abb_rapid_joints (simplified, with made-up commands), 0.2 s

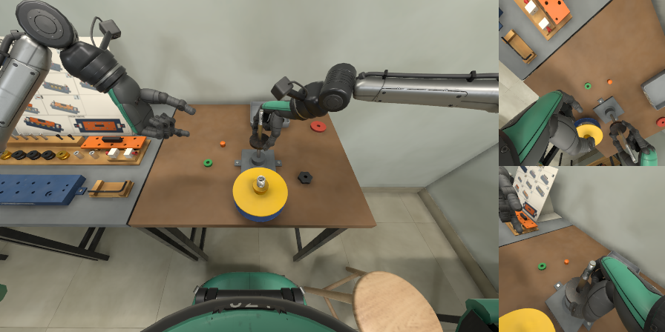R joints 108 50 -107 115 79 -38 53, 487 -30 933, -16 34 -93, 91 42 -1, 33, tips 15 14 124, 15 78 125, 7 44 67, -10 41 60, -21 41 54. L joints 53 52 -27 112 93 -101 139, 456 145 1012, 1 -91 -42, 1 -42 91, 35, tips 15 -12 125, 15 -81 126, 6 -44 74, -10 -40 66, -22 -39 60. Torso joints 227. Base. Head 0 45. Camera 142 0 1268, 60 0 -80, 0 -100 0
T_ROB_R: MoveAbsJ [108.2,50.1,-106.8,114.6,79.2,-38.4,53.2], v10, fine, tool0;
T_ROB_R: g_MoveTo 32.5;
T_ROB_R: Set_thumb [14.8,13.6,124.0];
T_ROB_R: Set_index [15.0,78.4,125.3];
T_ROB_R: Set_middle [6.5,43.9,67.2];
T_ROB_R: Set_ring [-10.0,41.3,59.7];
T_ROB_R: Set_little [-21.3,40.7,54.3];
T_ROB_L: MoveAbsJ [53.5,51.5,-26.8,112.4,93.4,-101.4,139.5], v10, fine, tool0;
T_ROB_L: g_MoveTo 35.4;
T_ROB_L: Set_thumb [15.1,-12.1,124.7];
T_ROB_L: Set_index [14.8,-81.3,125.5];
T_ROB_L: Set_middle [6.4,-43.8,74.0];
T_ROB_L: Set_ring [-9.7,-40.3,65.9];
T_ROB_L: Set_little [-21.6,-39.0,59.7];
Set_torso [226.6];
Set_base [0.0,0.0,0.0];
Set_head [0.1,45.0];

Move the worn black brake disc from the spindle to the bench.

T_ROB_R: MoveAbsJ [112.6,50.4,-105.6,114.8,85.2,-41.4,51.1], v200, fine, tool0;
T_ROB_R: g_MoveTo 17.8;
T_ROB_R: Set_thumb [14.8,19.0,124.2];
T_ROB_R: Set_index [15.0,72.7,125.6];
T_ROB_R: Set_middle [6.5,43.9,67.1];
T_ROB_R: Set_ring [-10.1,41.3,59.8];
T_ROB_R: Set_little [-20.4,39.9,54.9];
T_ROB_L: MoveAbsJ [53.4,51.5,-26.8,112.4,93.4,-101.4,139.5], v10, fine, tool0;
T_ROB_L: Set_thumb [14.4,-12.9,124.3];
T_ROB_L: Set_index [14.8,-81.5,125.5];
T_ROB_L: Set_middle [6.4,-43.9,73.8];
T_ROB_L: Set_ring [-9.8,-40.5,65.6];
T_ROB_L: Set_little [-21.4,-39.0,59.8];
Set_base [-0.1,-0.1,0.0];
Set_head [0.1,44.9];
